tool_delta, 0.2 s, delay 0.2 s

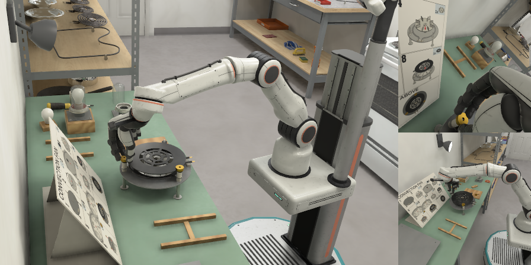R -184 790 1235, 5 100 3, -61 0 79, 12, tips 11 51 174, 35 80 177, 8 87 178, -14 61 79, -31 60 72. Base. Camera 919, 4 48 88, 100 -8 0

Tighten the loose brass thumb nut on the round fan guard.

R498502502500498528489t527533487i495486494m499479491r500500500l501500500 B500500500
